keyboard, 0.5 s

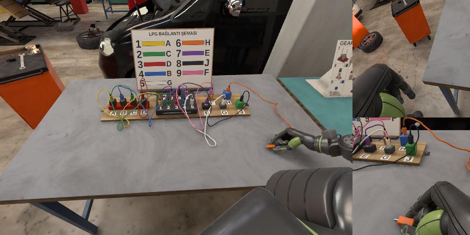R 393 542 376, -64 77 0, -1 -1 100, 1, tips 17 35 124, 16 57 125, 7 44 70, -10 41 62, -21 40 56. L -511 338 42, 12 99 11, 68 0 -73, 11, tips 15 -28 124, 15 -66 125, 6 -43 75, -10 -40 66, -22 -39 59. Base. Head -33 45. Camera 1375, 0 71 70, 100 0 0

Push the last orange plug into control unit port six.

R> d1 r3 w2 q3 x1 thumb -1 -6 4 index -1 5 3 middle 0 0 -5 ring 0 1 -3 little -1 1 -4
